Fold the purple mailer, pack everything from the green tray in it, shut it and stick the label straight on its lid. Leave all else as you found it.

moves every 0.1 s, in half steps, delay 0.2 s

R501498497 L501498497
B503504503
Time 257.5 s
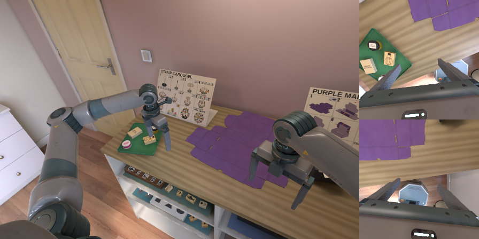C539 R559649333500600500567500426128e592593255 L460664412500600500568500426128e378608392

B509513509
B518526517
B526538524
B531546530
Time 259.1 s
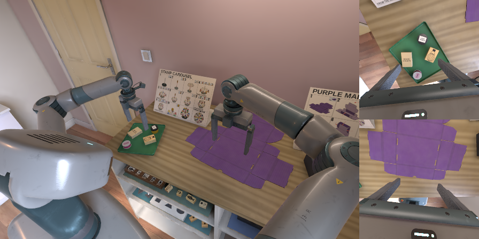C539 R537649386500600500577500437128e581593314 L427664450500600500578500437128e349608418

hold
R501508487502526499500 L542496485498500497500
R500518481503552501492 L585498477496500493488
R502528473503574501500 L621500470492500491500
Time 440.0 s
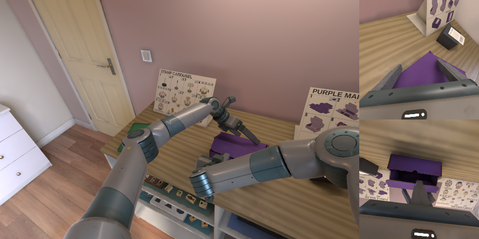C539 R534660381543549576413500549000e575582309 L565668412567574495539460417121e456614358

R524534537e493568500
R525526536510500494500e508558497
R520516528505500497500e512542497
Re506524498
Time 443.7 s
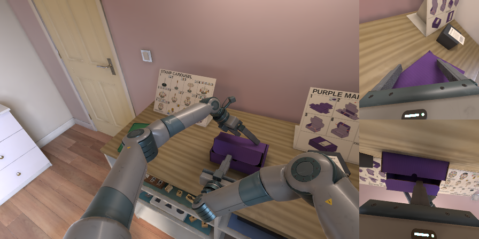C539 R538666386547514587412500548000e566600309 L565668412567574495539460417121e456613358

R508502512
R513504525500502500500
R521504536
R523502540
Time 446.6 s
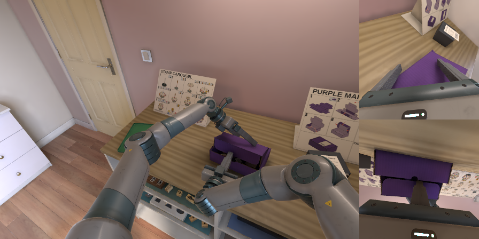C539 R540668391548514587413500549000e567602309 L563669411569571486528457414124e458616358

L479482482496528490503
L484486486497522492500
hold
hold
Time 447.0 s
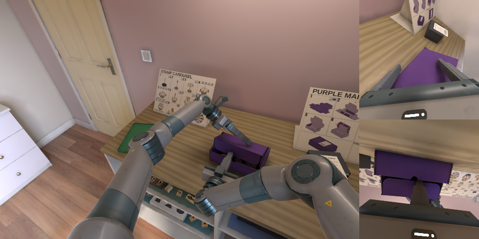C539 R540668391548514587413500549000e567602309 L560666409570566475513454412127e461616357

L498496494
hold
hold
L500500496505500497500
R502498499 L498502494508498495500
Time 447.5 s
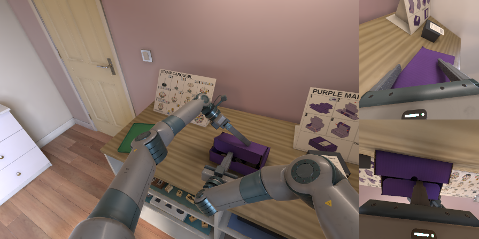C539 R540668391548514587413500549000e567602309 L559665408570565471506453412127e463616357

R502500499 L498504494513498491500
L496506493516500492500
L497508492518500491500e460516497
L497510492518500491500e462518496
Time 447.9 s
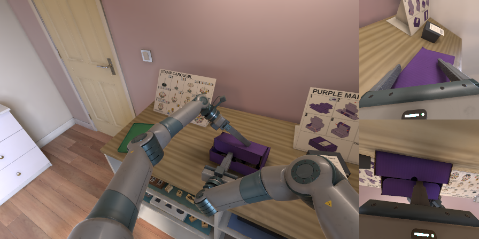C539 R540668391548514587413500549000e567602309 L559665408573563474505456410127e460617357

R502494499 L497512492518500491500
L495512492518500491500
R501492497 L495512492519500493500
R500492496 L495514492519500493500
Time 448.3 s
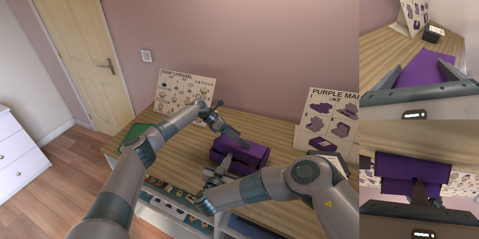C539 R540669391548515587413500548000e567602309 L559666408577561479503464407127e453620357

L497514492519502493500
R501492497 L497514492517502494500
hold
hold
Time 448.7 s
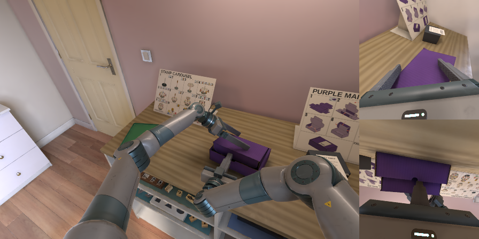C539 R540669390548515587413500548000e567602309 L558666407580558484501471404127e447623355

hold
hold
hold
hold
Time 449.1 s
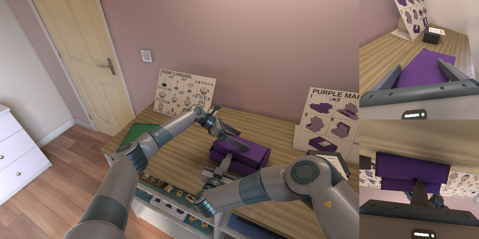C539 R539669390548515587412500548000e567602309 L558666407581556485501474403127e445625355

hold
R506494501
R503492498
R491488487498504501500
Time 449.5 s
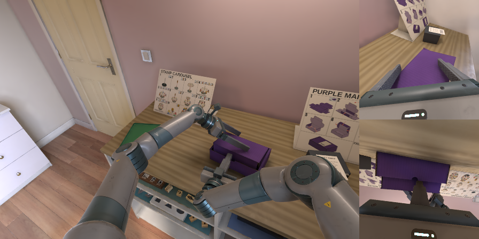C539 R539669390548515587412500548000e567602309 L558666407581556486500475403127e445625355

R481482474493510504500 L497510495503500505500
R467478464485522510500e468484502 L497512495510502512500
R460480459478528514500 L500506496517506520500
R467484467481524512500 L500500496524508527500
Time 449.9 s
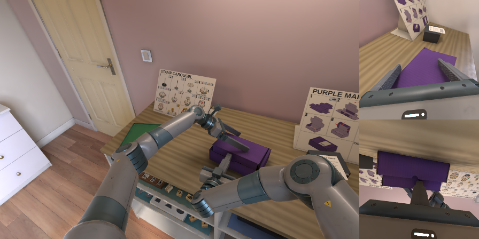C539 R538667388550517585414500551000e566602309 L558668407581558486500476403127e445625354

L500500496528508529500
L500502496530506533500
L501504497531504534500
L500504496531502534500
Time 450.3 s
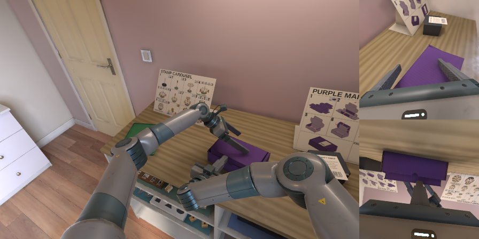C539 R533665383558527577420500561000e561599309 L558669407572569491499487401127e446620356

R498498497 L500502496530500533500e520454513
L500502496525500529500
L501502497521498522500
L501504497516498511500
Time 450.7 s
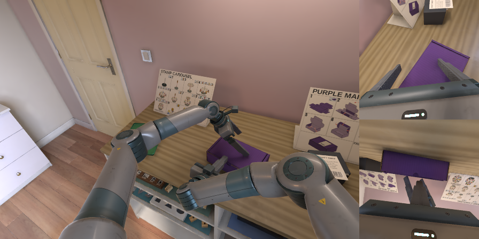C539 R533665383559527576421500561000e561599309 L558669406558581502499503400127e447613358

L501504497514500503500
hold
hold
hold
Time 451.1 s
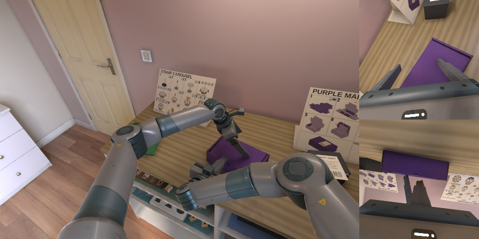C539 R533665383559527576421500561000e560599309 L558669406553584509499512401127e448609359

L499510498503500501500
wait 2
L499480498
L499456498
L501450497
hold
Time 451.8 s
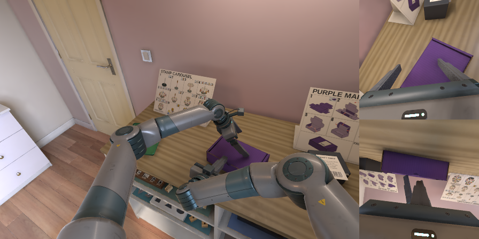C539 R533665383559527576421500561000e560600309 L558669406553584509499512401127e447610359

hold
hold
L502496499
hold
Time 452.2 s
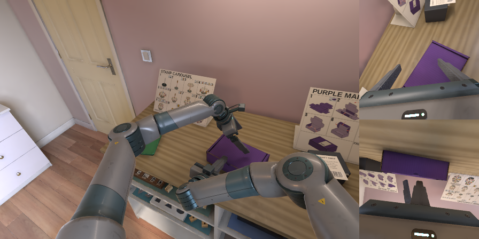C539 R533665383559527576421500561000e560599309 L558663406553584511499513401127e446607359

hold
Re511524498
Re525544494 Le506496501
Re532562491
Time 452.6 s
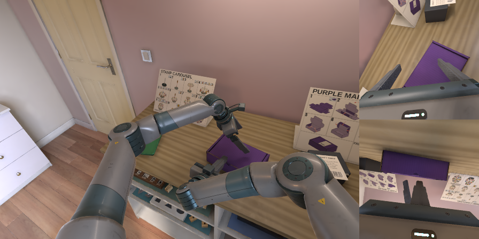C539 R533665383559527576421500561000e560599309 L558663407553584511499513401127e447607359

Re533570488
Re526560488
R503496498
hold
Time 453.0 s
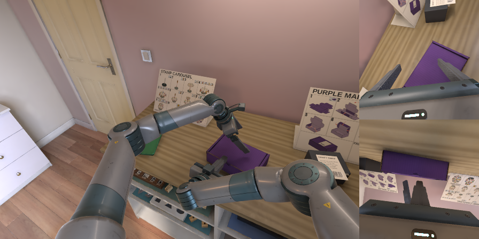C539 R533665383558528576421500561000e565607308 L558663406553584511499513401127e447606360

hold
hold
hold
R540480503502500515500e544460505 L479464501499504503500
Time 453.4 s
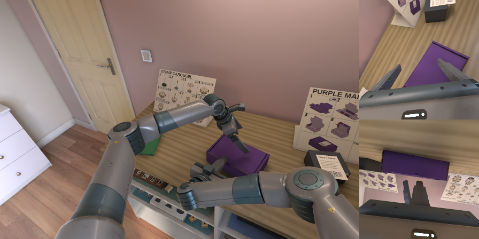C539 R533665383559528576421500561000e567611307 L558663406553584511499513401127e446606360

R577462510502502529500e581412508 L459428507500508507492
R611444514503504541500e620376502 L442396513499510510500
R623438514501504547500e636382489 L437384512498512511483
R627436514502504548500e651408473 L433380514496512512500e489452502
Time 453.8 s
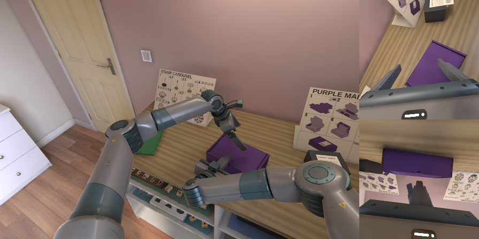C539 R539663385556531576421493561000e571606308 L554657407552585509497513401127e445604360

R626436515503504550500e661434459 L432380513496514512475e492434503
R626436515503504550500e661448444 L432382513496514512500e497432502
R627436516503504550500 L431380515496514512487e500420500
R628434515502504548500 L430380514498512511500
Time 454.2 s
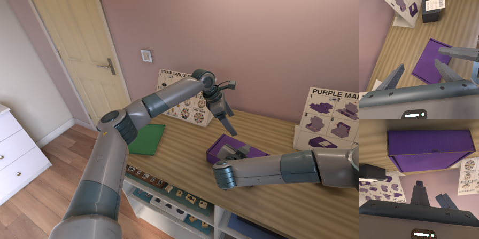C539 R558653388548544576427473562000e594590305 L544640410547588505489511401102e442594360

R628436515504504547500 L435386513498512511491
R628434515504504547500 L452414507
R627436516505502549500e623484410 L473450503499506506500
R627436516505502549500e609486411
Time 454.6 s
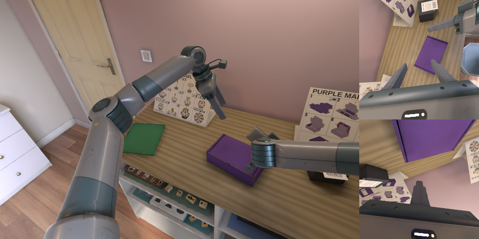C539 R578644391537554575438454564000e618584295 L533622413542591500482508402084e441583360

R621438515504502547500e594488416
R590452511503502534500e566494436
R553470504e533498467
R522486500503500508500e511498488
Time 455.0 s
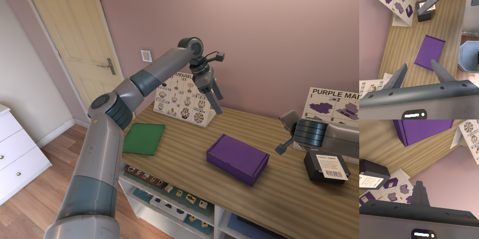C539 R597635394523561576453439564000e636581281 L531618413541591499480508402084e441579360

Re502504499
hold
hold
R500498496 B500501499
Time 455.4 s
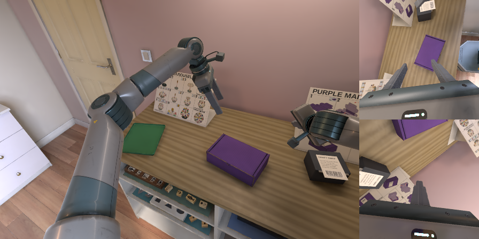C539 R602632394520562576456436563000e641580276 L531618413540591499480508402084e441579360

B498506494
B493515485
B489527475
B485538465
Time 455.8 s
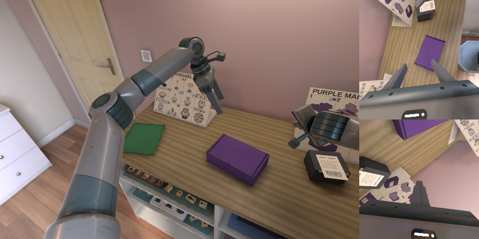C539 R603633393521562576457436564000e640580276 L533618413540592499479508403084e441579360

B482547457
L493498500 B479554450
B477559445
B477562442
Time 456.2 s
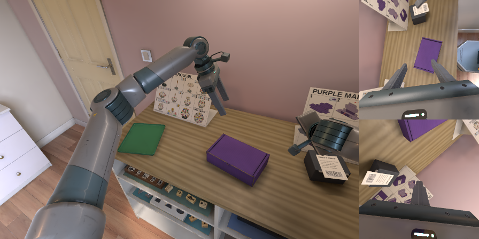C539 R603632383529561573464436568000e630580263 L536618410540591494469508405084e440579367

B477562442
B478560444
B479556447
B481550453
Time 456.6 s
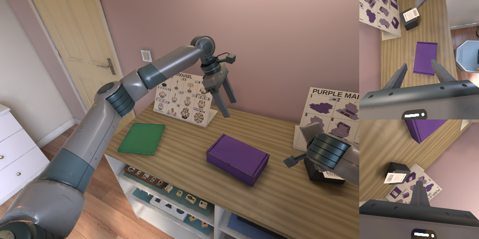C539 R603632366541561567476436573000e609580244 L541618405538591487453508412084e440579378

B484542460
B487532469
B491521479
B496510491
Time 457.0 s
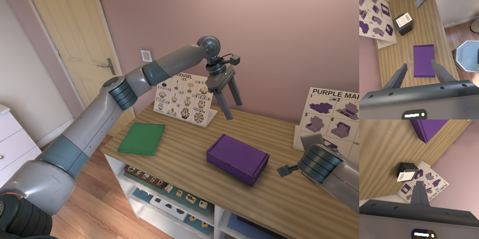C539 R600632355550561561486436575000e590581232 L544618401537591482442508419084e441579388

hold
hold
hold
hold
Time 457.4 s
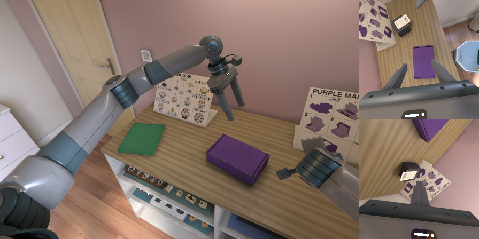C539 R600632352551561560488436576000e585581228 L545618399536591482440508420084e441579390

hold
hold
hold
hold
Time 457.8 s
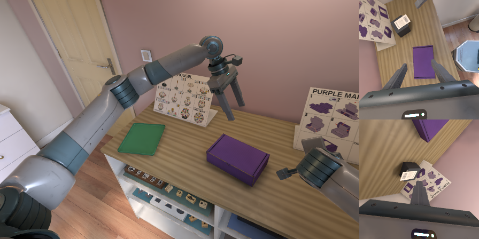C539 R600632352551561560488436576000e585580229 L545618399536591482440508420084e441579390

hold
hold
hold
hold
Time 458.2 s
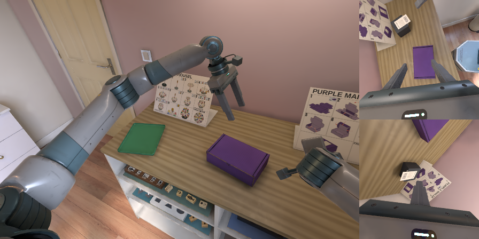C539 R600632352551561560488436576000e585580229 L545618399536591482440508420084e441579390

R499502498 L498502497
R499514498e499520506 L498514497e510518496
R499530498e498534504 L498530497e511534498
R498546497e499552503 L499546498e510550496
R501558497e499564503 L501558497e510560496
R500572496e499574503 L501570497e508570497
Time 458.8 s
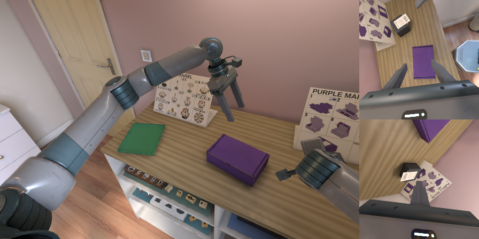C539 R600634352551561560488436576000e585582229 L545620399536591482440508420084e441581391

R500574496e500576504 L500572496e508572497
R498570497e500574504 L498570497e508572497
R499562498e499570506 L498564497e508568497
R499562498e499568506 L498562497e508568497
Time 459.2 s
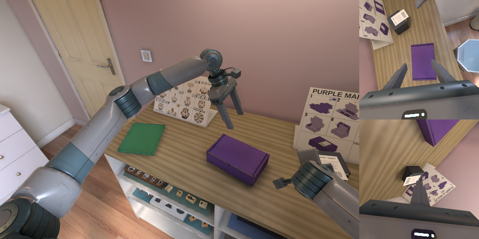C539 R600645352551562560488436576000e585592229 L545630399536591482440508420084e441591391

R499560498e499566506 L499560498e510564496
R499560498e498566504 L499560498e510564496
R499560498e499566503 L501562497e510566496
R499560498e499566503 L500560496e510566496
